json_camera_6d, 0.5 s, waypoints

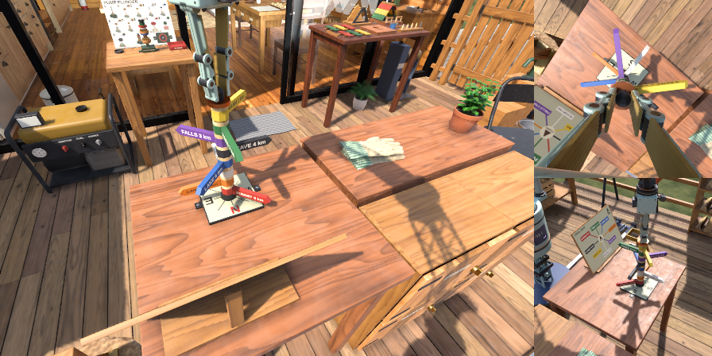R -115 -209 590, -2 73 68, 58 -54 61, 26. Base. Camera 617, 3 -74 -68
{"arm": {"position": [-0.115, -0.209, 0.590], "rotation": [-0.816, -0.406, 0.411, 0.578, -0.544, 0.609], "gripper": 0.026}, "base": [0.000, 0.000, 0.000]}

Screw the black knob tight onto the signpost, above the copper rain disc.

{"arm": {"position": [-0.115, -0.210, 0.589], "rotation": [-0.814, -0.408, 0.414, 0.581, -0.539, 0.610], "gripper": 0.045}, "base": [0.000, 0.000, 0.000]}
